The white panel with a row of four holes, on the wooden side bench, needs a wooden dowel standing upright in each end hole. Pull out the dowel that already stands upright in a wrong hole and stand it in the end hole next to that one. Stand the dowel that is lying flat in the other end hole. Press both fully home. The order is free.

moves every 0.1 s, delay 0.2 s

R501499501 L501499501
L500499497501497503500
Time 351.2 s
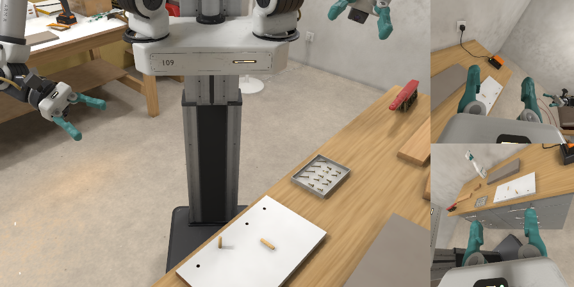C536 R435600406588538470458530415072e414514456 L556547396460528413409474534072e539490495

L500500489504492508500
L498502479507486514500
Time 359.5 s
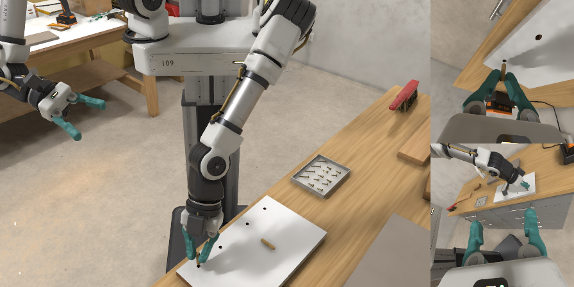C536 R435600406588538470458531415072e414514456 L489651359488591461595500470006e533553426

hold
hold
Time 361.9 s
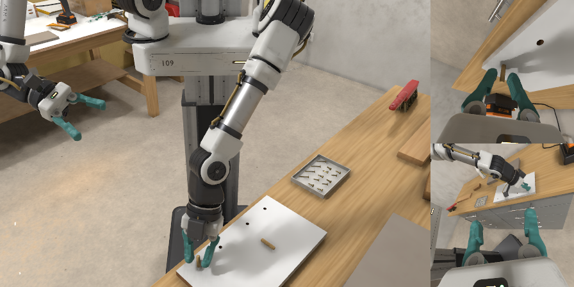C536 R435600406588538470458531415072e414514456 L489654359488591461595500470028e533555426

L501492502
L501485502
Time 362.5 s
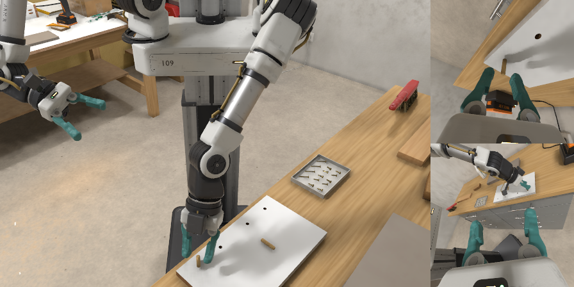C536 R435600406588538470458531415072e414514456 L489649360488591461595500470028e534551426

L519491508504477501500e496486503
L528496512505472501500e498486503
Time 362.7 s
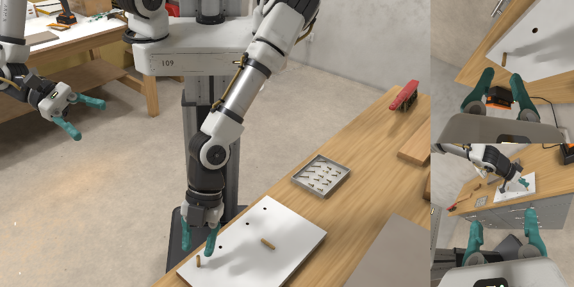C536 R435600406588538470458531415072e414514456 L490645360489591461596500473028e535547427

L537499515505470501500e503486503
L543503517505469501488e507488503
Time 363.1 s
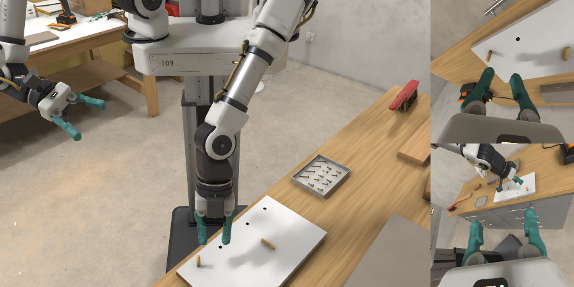C536 R434600406588538470458531415072e414513456 L499643364501593464600502508028e535540428

L542512518506469501500
L538514516505470501500
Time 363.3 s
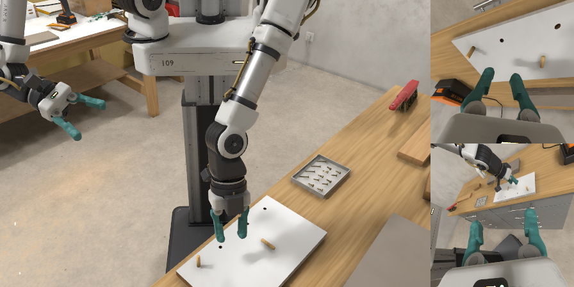C536 R435600406588538470458531415072e414513456 L508644367507595468596503529024e536538429

L528512513504475501500
L518510509503481501500
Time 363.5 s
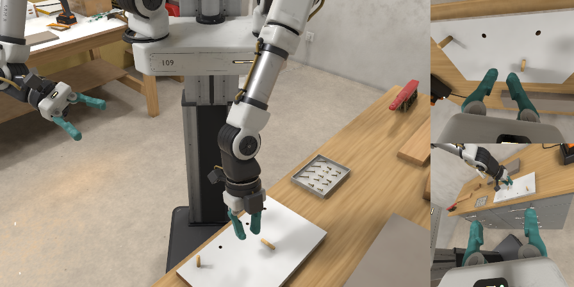C536 R435600406588538470458531415072e414514456 L516646371512596474587502549016e538538429

L510507505502489500500
L506506503501495500500
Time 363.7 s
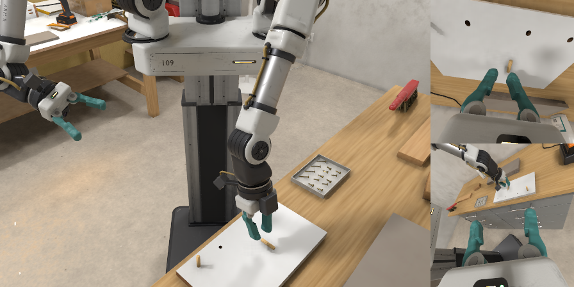C536 R435600406588538470458531415072e414514456 L523649373516597479576501564016e539539428

L503504502
hold
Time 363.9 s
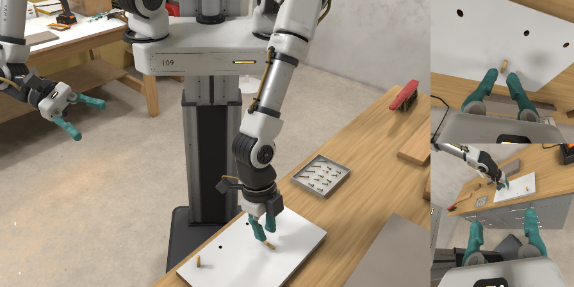C536 R435600406588538470458531415072e414513456 L525651374517597483570500571016e540540428

hold
hold
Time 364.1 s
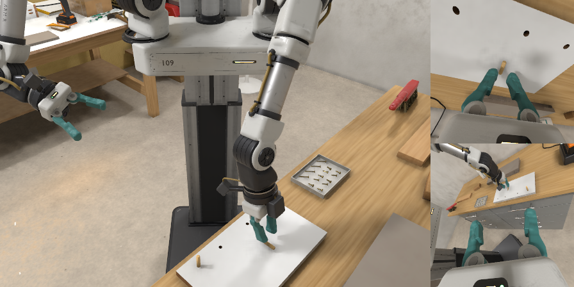C536 R435600406588538470458531415072e414513456 L525652374517597483569500572016e540541428

L500506502
L500513502
L500515502
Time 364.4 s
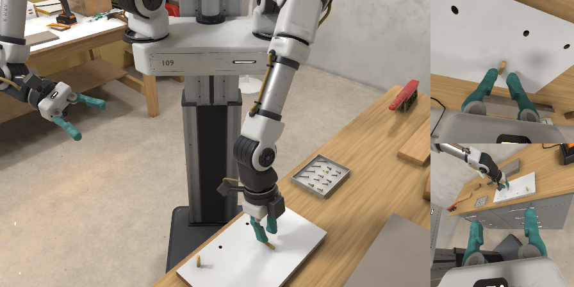C536 R435600406588538470458531415072e414513456 L525652374517597483569500572016e540541428

L501512501
L501508501
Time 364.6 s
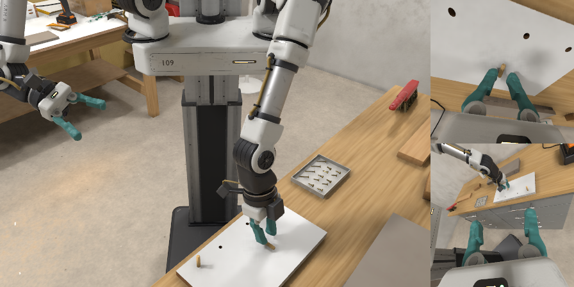C536 R435600406588538470458530415072e414513456 L525655375517597483569500572016e540543427

L501504501500500500484
hold
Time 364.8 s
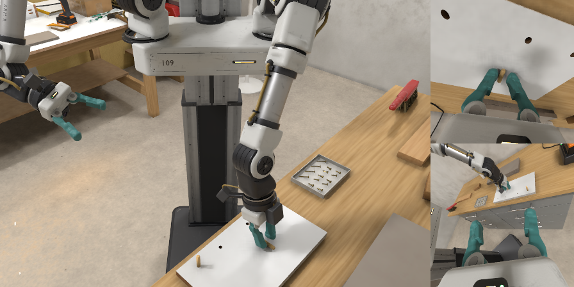C536 R435600406588538470458531415072e414513456 L525657375518597483569500572016e539545427

L500504501
hold
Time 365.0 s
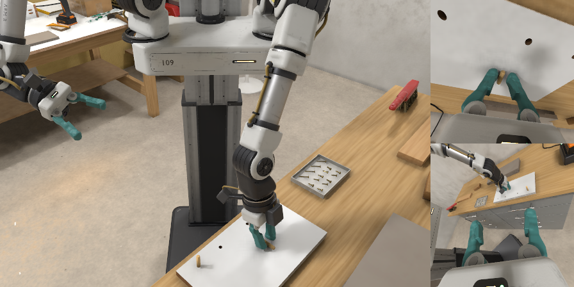C536 R435600407588538470458530415072e414513456 L525658375518597483569500572016e539546427

hold
hold
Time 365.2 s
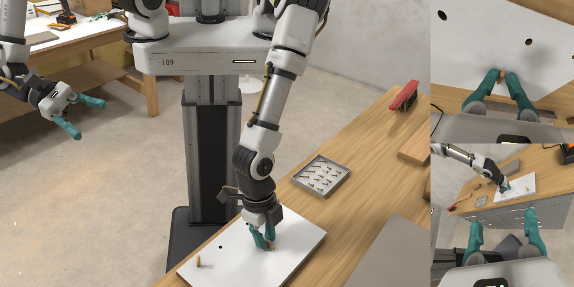C536 R435600407588538470458530415072e414514456 L525658375518597483569500572007e539546427

hold
hold
hold
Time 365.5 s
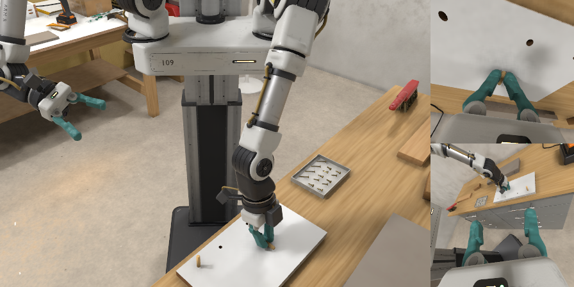C536 R435600406588538470458530415072e414514456 L525658375518597483569500572006e539546427

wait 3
L501502502
L502497502
L502492502
L501491501
hold
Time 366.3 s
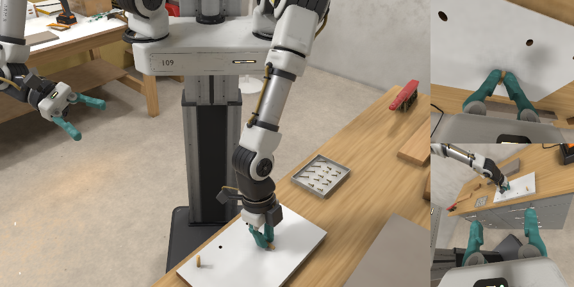C536 R435600406588538470458531415072e414514456 L525658375518597483570500572006e539546427

hold
hold
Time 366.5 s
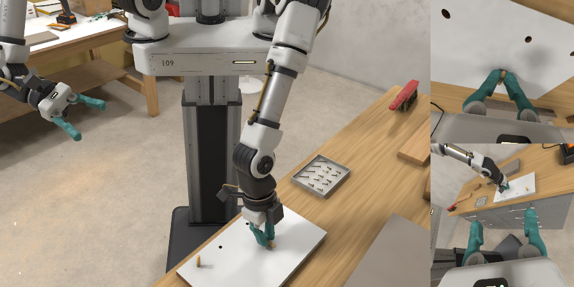C536 R435600406588538470458531415072e414514456 L525656374518597483570500572006e540544427

hold
L500497501498495505500
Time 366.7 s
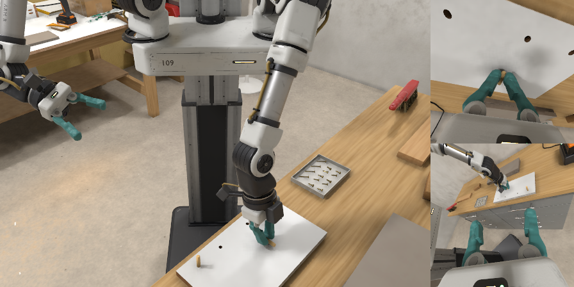C536 R435600406588538470458530415072e414513456 L525656375518597483569500572006e540544427

L500494502496490511500
L500492504494485517500
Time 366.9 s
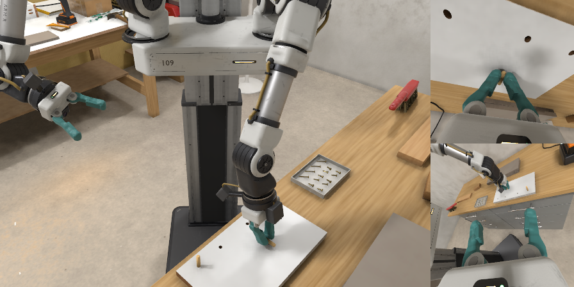C536 R435600406588538470458531415072e414513456 L525656375517597483569500572006e540544427

L500491505493481521500
L499491507492478524500
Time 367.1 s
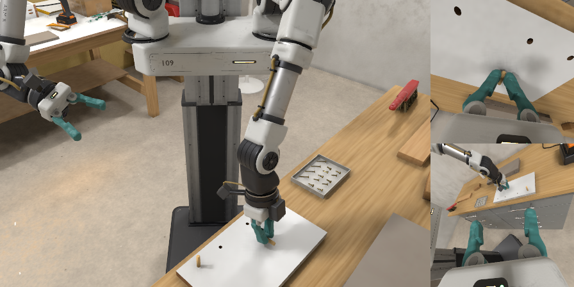C536 R435600406588538470458531415072e414513456 L525655375510598481562508578006e542543427

L499491509492478525500
L500491511492478524500
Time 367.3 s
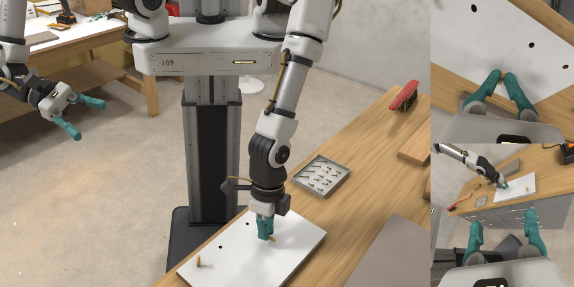C536 R435600406588538470458531415072e414513456 L525653376499597477549521585006e546539428

L499491513492478524500e498486505
L499492514492478524500e498490504
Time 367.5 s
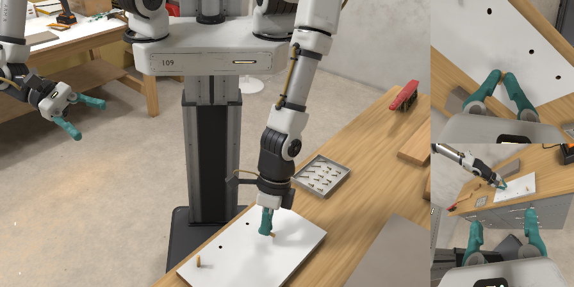C536 R435600406588538470458531415072e414514456 L524651377486594470530533589006e549536430

L501493514491478523500e506496503
L502494516491478524500e512502501
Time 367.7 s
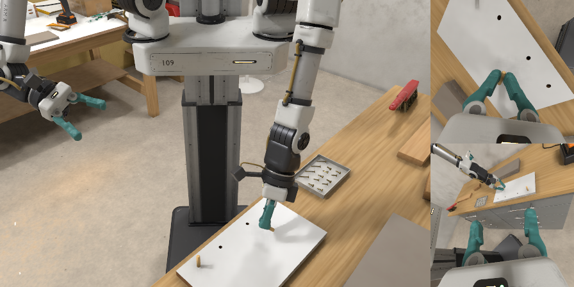C536 R435600406588538470458531415072e414514456 L524649380476590462510541591006e548533431

L503494516491478524500e518506500
L503495517492479524500e523512500
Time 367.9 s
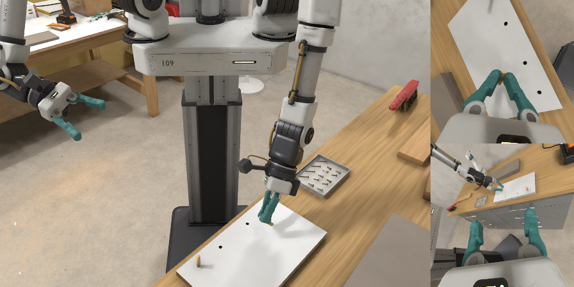C536 R435600406588538470458531415072e414514456 L524648383469583453489546588006e548531432

L502496517492478524500e527519500
L502497517492478524500e540526504
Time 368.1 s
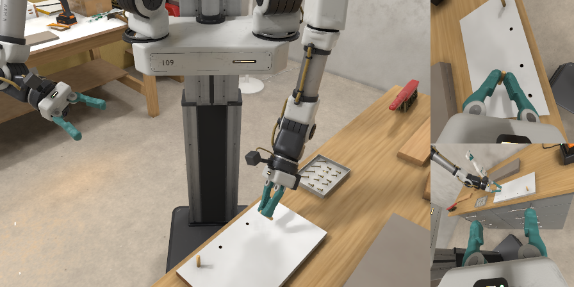C536 R435600406588538470458531415072e414513456 L525647386464574444469547582006e551532432

L502499517491478524500e555537510
L503501518491478524500e580556529
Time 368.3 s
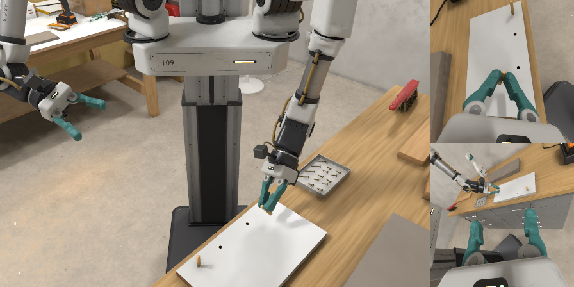C536 R435600406588538470458531415072e414514456 L525646389462565434449545574006e556535432

Re500501499 L503500517491479524500e590577553
L504498513491478525500e579590575
